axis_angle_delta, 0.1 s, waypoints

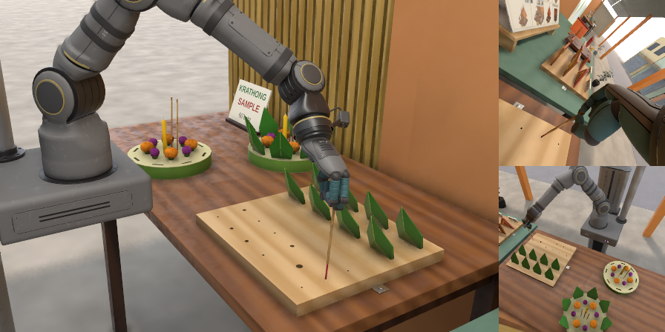R 359 -421 134, -2 -7 -100, -24 -97 8, 0, tips 15 32 90, 16 45 92, 6 37 57. Base. Camera -148 -1013 507, 48 80 -36, 86 -51 0

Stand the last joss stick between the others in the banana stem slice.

position: 0.1 0.7 4.6; rotation: -0.14 -0.40 0.90 0.1; thumb: 0.0 0.2 -0.1; index: 0.0 -0.3 -0.1; middle: 0.0 0.0 0.0
base: 0.0 0.0 0.0
